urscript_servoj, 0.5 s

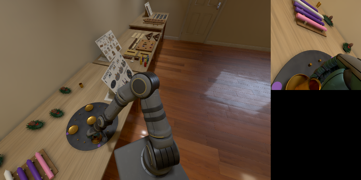R joints 9 40 47 130 11 -5 -61, 318 287 64, -1 0 -100, 28 96 -1, 23, tips 11 20 105, 17 57 105, 2 56 104. Torso joints 593. Base. Head -22 48. Camera 14 129 764, 62 -25 -74, -37 -93 0
servoj([0.1506, 0.7031, 0.8216, 2.2614, 0.1991, -0.0946, -1.0627])
rq_move(181)
set_thumb([0.011, 0.020, 0.105])
set_index([0.017, 0.057, 0.105])
set_middle([0.002, 0.056, 0.104])
set_torso([0.593])
set_base([0.000, 0.000, 0.0000])
set_head([-0.3833, 0.8369])

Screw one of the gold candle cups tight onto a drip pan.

servoj([-0.3366, 0.5944, 0.6614, 2.3062, 1.1905, -0.7119, -0.7827])
rq_move(229)
set_thumb([0.019, 0.048, 0.095])
set_index([0.017, 0.038, 0.098])
set_middle([0.003, 0.048, 0.101])
set_torso([0.594])
set_base([0.000, 0.000, 0.0002])
